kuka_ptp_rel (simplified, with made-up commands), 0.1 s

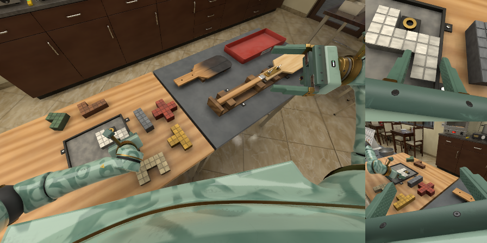R joints -5 42 37 118 -84 93 -96, 367 -323 339, 42 90 -12, 89 -38 27, 110. L joints 36 36 -83 119 28 -121 -38, 404 184 33, 71 29 -64, 37 -93 -1, 50. Torso joints 375. Base. Camera 119 -14 575, 50 -10 -86, -20 -98 0

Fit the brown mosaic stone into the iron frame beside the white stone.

L: PTP_REL {A1 -0.18, A2 -0.09, A3 1.14, A4 1.23, A5 1.16, A6 -1.62, A7 -0.30}
